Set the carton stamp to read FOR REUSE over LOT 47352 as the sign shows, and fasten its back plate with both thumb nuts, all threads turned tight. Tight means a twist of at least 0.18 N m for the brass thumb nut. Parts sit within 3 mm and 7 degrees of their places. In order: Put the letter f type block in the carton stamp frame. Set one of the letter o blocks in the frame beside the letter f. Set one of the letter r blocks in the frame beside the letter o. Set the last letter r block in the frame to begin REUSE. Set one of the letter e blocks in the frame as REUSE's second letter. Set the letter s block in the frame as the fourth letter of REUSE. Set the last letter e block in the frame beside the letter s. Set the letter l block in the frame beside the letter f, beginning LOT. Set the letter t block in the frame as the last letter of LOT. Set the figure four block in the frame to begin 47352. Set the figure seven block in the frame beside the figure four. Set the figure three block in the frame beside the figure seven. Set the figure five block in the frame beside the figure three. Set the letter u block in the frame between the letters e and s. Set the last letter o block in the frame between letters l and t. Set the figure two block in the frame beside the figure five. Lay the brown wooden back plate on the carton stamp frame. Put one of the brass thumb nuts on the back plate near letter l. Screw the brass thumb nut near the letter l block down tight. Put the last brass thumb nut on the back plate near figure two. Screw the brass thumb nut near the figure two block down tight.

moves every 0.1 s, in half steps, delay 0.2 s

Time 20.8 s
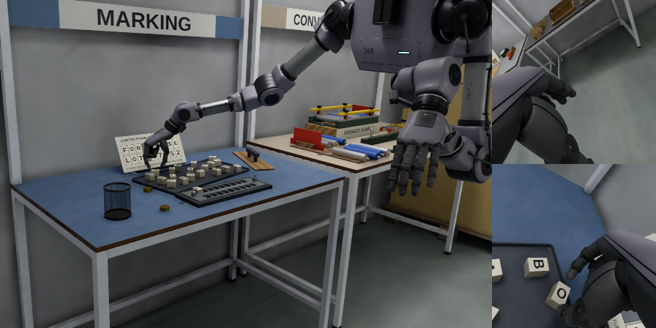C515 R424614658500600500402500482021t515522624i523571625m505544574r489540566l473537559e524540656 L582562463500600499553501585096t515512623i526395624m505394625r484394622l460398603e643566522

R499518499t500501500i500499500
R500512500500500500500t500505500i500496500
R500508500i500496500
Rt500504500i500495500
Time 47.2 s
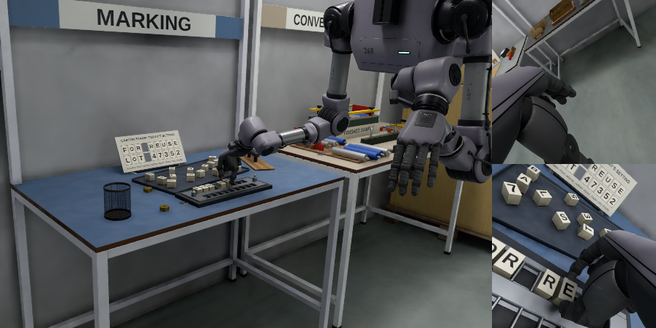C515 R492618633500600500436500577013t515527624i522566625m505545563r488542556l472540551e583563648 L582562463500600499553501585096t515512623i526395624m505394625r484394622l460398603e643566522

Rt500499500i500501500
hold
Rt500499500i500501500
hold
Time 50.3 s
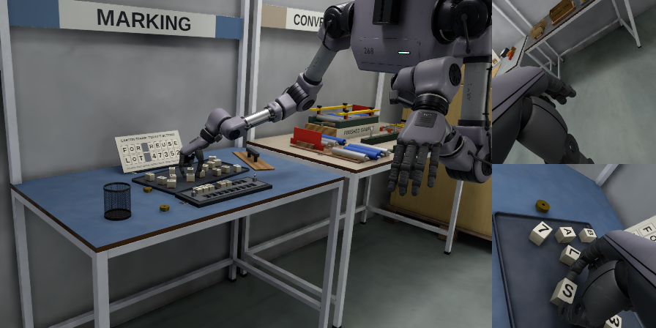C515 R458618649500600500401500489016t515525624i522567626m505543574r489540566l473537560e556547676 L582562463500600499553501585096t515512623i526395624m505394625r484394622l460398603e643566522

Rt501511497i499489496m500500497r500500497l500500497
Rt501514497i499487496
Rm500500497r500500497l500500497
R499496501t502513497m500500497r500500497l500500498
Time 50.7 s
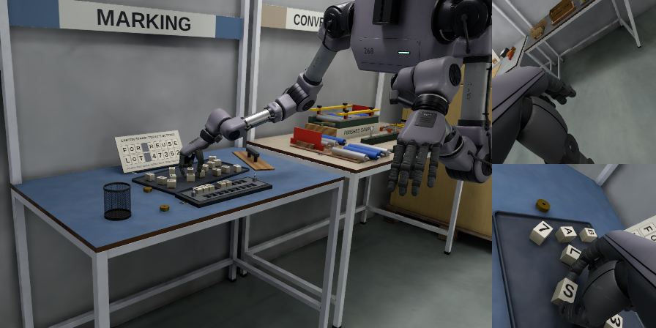C515 R458619649500600500401500489013t514526624i522565625m505543572r489540564l473537558e556547675 L582562463500600499553501585096t515512623i526395624m505394625r484394622l460398603e643566522

R499478501i499487496m500500497l500500498
R506458500500502500500t503513497m500500497r500500497l500500498
R531444495500518500500
R563446491500538500500m500500497r500501497l500501498
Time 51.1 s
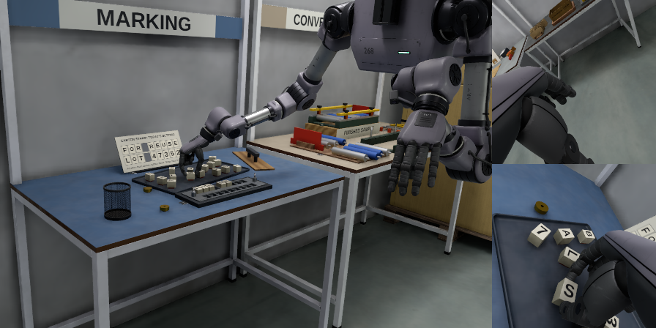C515 R458616649500600500401500489013t514526624i522565625m505543568r489540560l473537555e556546677 L582562463500600499553501585096t515512623i526395624m505394625r484394622l460398603e643566522

R590466485500556500500
R607484483500572500500m500500497r500501498l500501498
R615496480500580500500
R615502480499582499500
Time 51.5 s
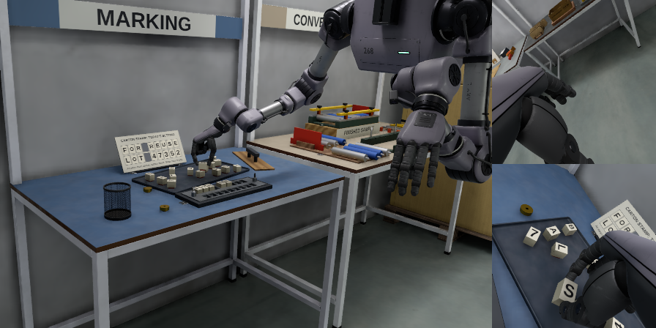C515 R472606647500600501402499520013t514526624i522565625m505543565r488541557l473538553e563541684 L582562463500600500553501585096t515512623i526395624m505394625r484394622l460398603e643566522

R607510483499572499500m500501499r500502499l500501499
R593518485501558499500
R567530490501538499500
R533534494500520497500
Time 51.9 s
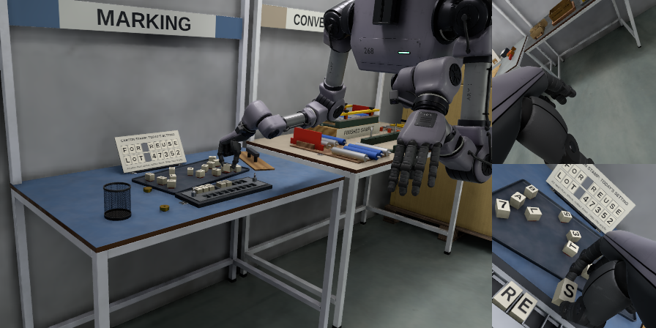C515 R495607643499600500427500568013t514526624i522565625m505544563r488543556l472539551e582553671 L582562463500600499553501585096t515512623i526395624m505394625r484394622l460398603e643566522

R510524499
R501508499
R501502499500500500500
hold
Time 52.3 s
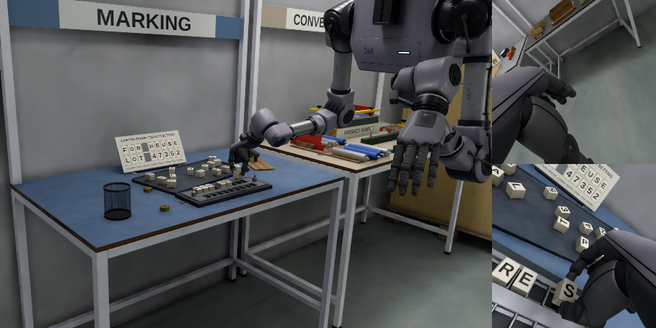C515 R501612642500600500437500578013t514526624i522565625m505544563r488543555l472539551e590557661 L582562463500600499553501585096t515512623i526395624m505394625r484394622l460398603e643566522

hold
R499504499
R499510499500502500500
R500512500t504513497m500501500l500501500
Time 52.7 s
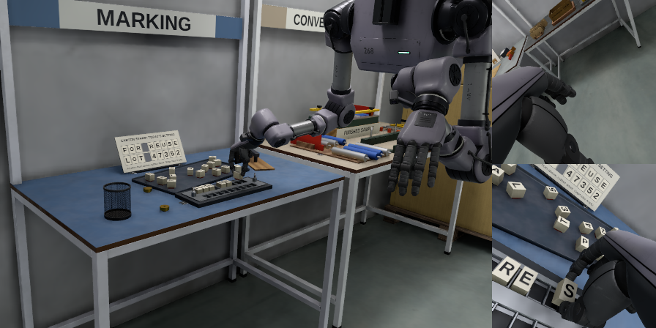C515 R502613642500600500437500578013t514526624i522565625m505544563r488543555l472539551e590558661 L582562463500600499553501585096t515512623i526395624m505394625r484394622l460398603e643566522

R500510500
R500510500
R500512500
R500512500
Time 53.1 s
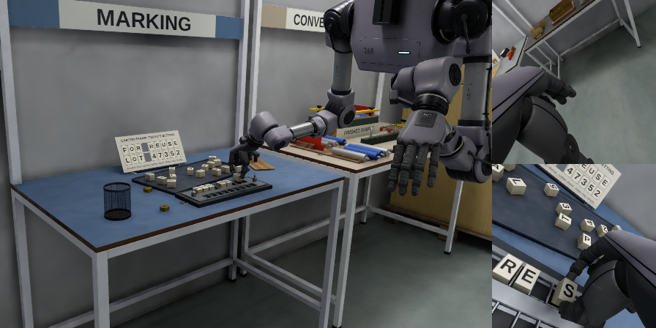C515 R501615642500600500438500578014t515526624i522565625m505545563r488543555l472540551e590558660 L582562463500600499553501585096t515512623i526395624m505394625r484394622l460398603e643566522

R500510500
R500508500
R500508500
R500506500
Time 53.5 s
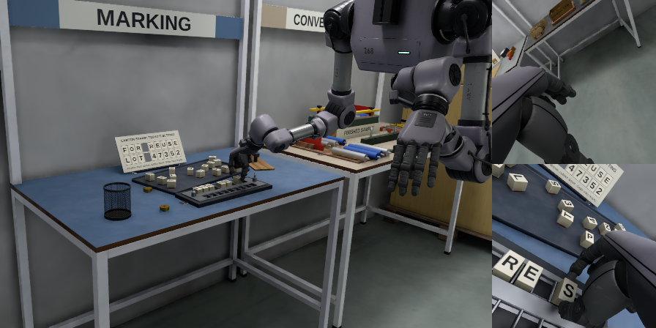C515 R501617642500600500438500578014t515526624i522565625m505545563r488543555l472540551e590558659 L582562463500600499553501585096t515512623i526395624m505394625r484394622l460398603e643566522

R500504500t502511497i499490497
R500504500t501504499i500496499
Rt500499500i500501500
hold
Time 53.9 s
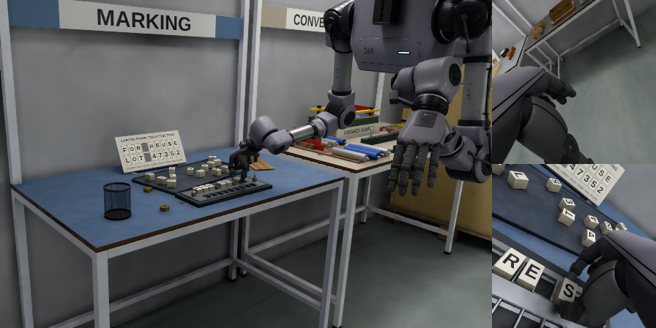C515 R501618642500600500438500578014t515526624i522565625m505545563r488543555l472540551e590559658 L582562463500600499553501585096t515512623i526395624m505394625r484394622l460398603e643566522

Rt500499500
Ri500501500
Rt500497500i500502500
Ri500503500
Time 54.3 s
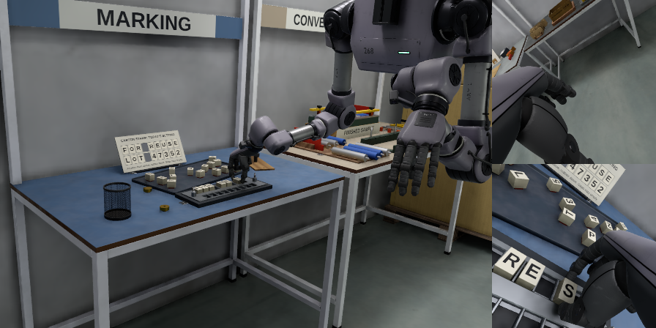C515 R501619642500600500438500578017t514524624i522567625m505545563r488543555l472540551e590559658 L582562463500600499553501585096t515512623i526395624m505394625r484394622l460398603e643566522

R500498500m500499502r500499502l500499502
R500482500i500502500m500498506r500498506l500499504
R501464504m500498507r500497506l500499504
R499452534500502500500i500501500m500499507r500498506l500499505
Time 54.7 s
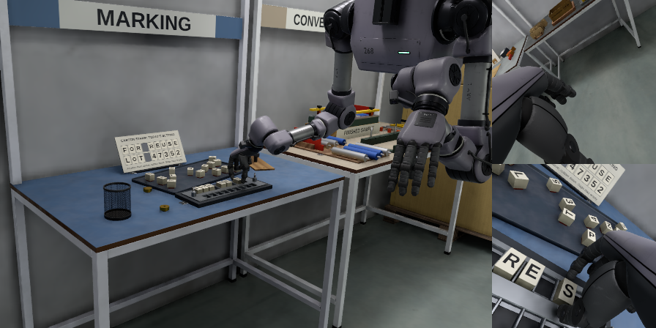C515 R501618642500600500438500578021t514522624i523570625m505545564r488543557l472540552e590559658 L582562463500600499553501585096t515512623i526395624m505394625r484394622l460398603e643566522

R499450569500504500500m500500505r500499505l500499504
R498464598500504500500l500499504
R499484608500506500500m500501502
R500496612500506500500r500500501
